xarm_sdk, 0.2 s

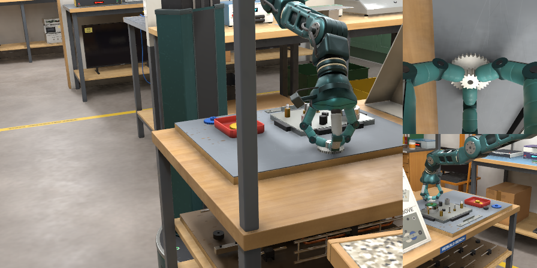R 575 -388 22, 0 0 -100, -58 81 0, 15, tips 0 -16 136, 14 8 136, -13 8 136. Base. Camera 1034 -1368 411, -61 73 -31, 78 63 -5
arm.set_servo_cartesian([575.1, -388.3, 21.5, -179.8, -0.1, -144.4])
arm.set_gripper_position(88)
arm.move_thumb(0.0, -16.0, 136.0)
arm.move_index(14.3, 8.2, 135.9)
arm.move_middle(-13.3, 7.7, 136.0)
base.move(0.0, 0.0, 0.0)

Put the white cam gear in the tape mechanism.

arm.set_servo_cartesian([575.1, -387.8, 34.7, -179.8, -0.1, -146.1])
arm.set_gripper_position(2)
arm.move_thumb(0.0, -6.6, 129.6)
arm.move_index(0.7, 0.5, 126.3)
arm.move_middle(0.3, -0.1, 125.6)
